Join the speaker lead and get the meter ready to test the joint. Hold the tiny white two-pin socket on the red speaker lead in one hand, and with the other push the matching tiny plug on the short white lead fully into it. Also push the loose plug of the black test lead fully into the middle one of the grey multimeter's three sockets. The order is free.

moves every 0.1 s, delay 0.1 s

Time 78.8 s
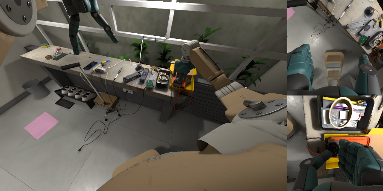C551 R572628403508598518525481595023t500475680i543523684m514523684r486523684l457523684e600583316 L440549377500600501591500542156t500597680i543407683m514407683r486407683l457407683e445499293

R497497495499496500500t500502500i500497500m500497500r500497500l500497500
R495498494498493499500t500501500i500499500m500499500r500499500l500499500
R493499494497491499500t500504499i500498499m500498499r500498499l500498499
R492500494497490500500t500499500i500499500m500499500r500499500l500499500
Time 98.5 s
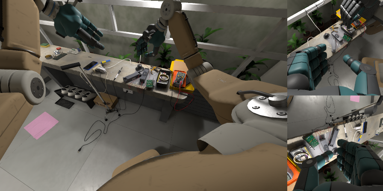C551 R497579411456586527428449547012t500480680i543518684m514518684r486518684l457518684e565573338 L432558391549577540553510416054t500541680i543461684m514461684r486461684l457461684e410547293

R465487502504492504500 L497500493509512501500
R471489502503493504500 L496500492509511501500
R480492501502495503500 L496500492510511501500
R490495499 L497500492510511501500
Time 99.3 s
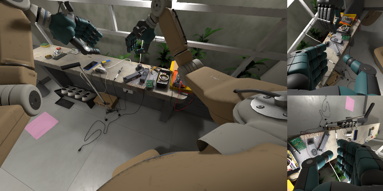C551 R482574413448582525426442536012t500480680i543518684m514518684r486518684l457518684e553571340 L430559387560568542521538410055t500542680i543461684m514461684r486461684l457461684e403556289

L496500491511510502500
L497500491511510502500
L497499490511510502500
L497500490511510502500
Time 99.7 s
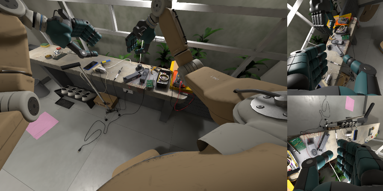C551 R482574413448582525426442536012t500480680i543518684m514518684r486518684l457518684e553571340 L429560384565563543505553415055t500542680i543461684m514461684r486461684l457461684e400561286

L497500490511510502500
L497500490511510503500
L497499490511510503500
L497500489511510503500
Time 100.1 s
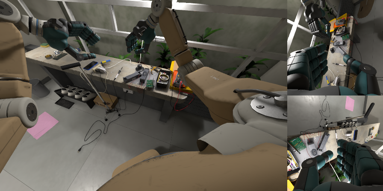C551 R482574413448582525427442536012t500480680i543518684m514518684r486518684l457518684e553571340 L427560381569558544490567426055t500542680i543461684m514461684r486461684l457461684e397565283

L497500489511509502500
L498499491509507502500
L498499493507505501500
L499498495
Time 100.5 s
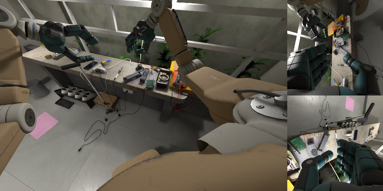C551 R482574413448582525427442536012t500480680i543518684m514518684r486518684l457518684e554571341 L426561378572555543481575437055t500542680i543461684m514461684r486461684l457461684e395568280

L499499497501501500500
L500498498
hold
hold
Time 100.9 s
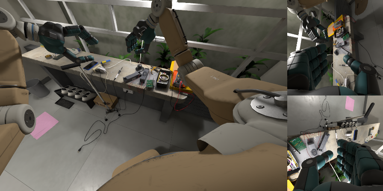C551 R482574413448582525427442536012t500480680i543518684m514518684r486518684l457518684e554571340 L426560377573553543479577440055t500542680i543461684m514461684r486461684l457461684e394569279

hold
L500498497
L499497496
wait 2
L500498498
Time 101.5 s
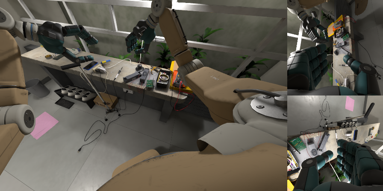C551 R482574413448582525427442536012t500480680i543518684m514518684r486518684l457518684e554571340 L426560376573554543479577440055t500542680i543461684m514461684r486461684l457461684e394569279

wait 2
Rt500509501i500498502m500498502r500498502l500498502
Rt500535499i500499508m500499508r500499508l500499508
Rt500558488i500497510m500497510r500497510l500497510
Rt500561480i500498509m500498509r500498509l500498509
Ri500497504m500497504r500497504l500497504
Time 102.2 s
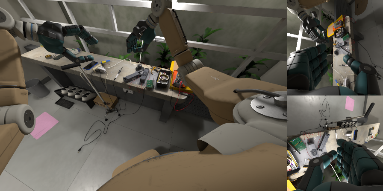C551 R482574413448582525427442536000t500502682i543517691m514517691r486517691l457517691e553571340 L426560376573554543479577440055t500542680i543461684m514461684r486461684l457461684e394569279

Rt500539477m500493500r500493500
Rt500524485i500491499m500494499r500494499l500491499
Rt500517489i500487495m500485495r500485495l500487495
Rt500508491i500482482m500484484r500484484l500482482
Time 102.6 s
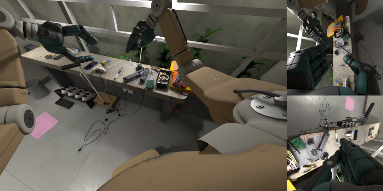C551 R482574413448582525427442536000t500514684i543526697m514526697r486526697l457526697e554571340 L426560376573554543479577440055t500542680i543461684m514461684r486461684l457461684e394569279

Rt500492495i500482463m500480463r500480463l500482463
Rt500490494i500482452m500488455r500488455l500483452
Rt500485499i500481460m500487464r500487464l500481460
Rt500483504i500481469m500485473r500485473l500481469
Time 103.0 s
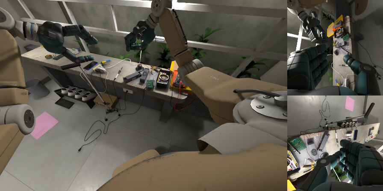C551 R482574413448582525427442536000t500518674i543528677m514528677r486528677l457528677e554571340 L426560376573554543479577440055t500542680i543461684m514461684r486461684l457461684e394569279

Rt500490503i500485479m500491484r500491484l500485479
Rt500493500m500501496r500501496
Rt500494502i500497495m500501496r500501496l500497495 Lt500500501
Rt500496502m500500497r500500497 Lt500485504i500503504m500503504r500503504l500503504
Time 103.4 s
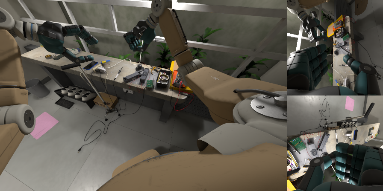C551 R482574413448582525427442536000t500502677i543512649m514512649r486512649l457512649e554571340 L426560376573554543479577440055t500542680i543461684m514461684r486461684l457461684e394569279

Rt500499501m500499498r500499498 Lt500457503i500511509m500511509r500511509l500511509
Rt500500501 Lt500432494i500518510m500518510r500518510l500518510
Rt500500502 Lt500422479i500521507m500521507r500521507l500521507
Lt500439476
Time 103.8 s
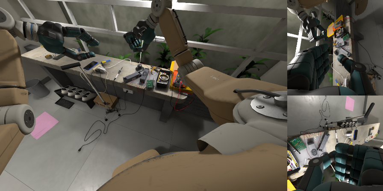C551 R482574413448582525427442536000t500499678i543511646m514511646r486511646l457511646e554571340 L426560376573554543479577440017t500512686i543470692m514470692r486470692l457470692e394569279

Rm500500499r500500499 Lt500463480
Rt500501501 Lt500466478i500512499m500516498r500516498l500512499
Rt500501500 Lt500481488i500516495m500515496r500515496l500516495
Rt500502500m500499500r500499500 Lt500491491i500519483m500518483r500518483l500519483
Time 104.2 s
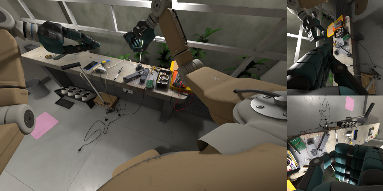C551 R482574413448582525427442536000t500498680i543510645m514510645r486510645l457510645e554571340 L426560376573554543479577440000t500484683i543473697m514473697r486473697l457473697e394569279

Lt500508495i500523462m500519464r500519464l500523462
Rt500501500 Lt500513495i500519454m500513453r500513453l500519454
Lt500518499i500517458m500515460r500515460l500517458
Lt500522506i500518472m500517470r500517470l500518472
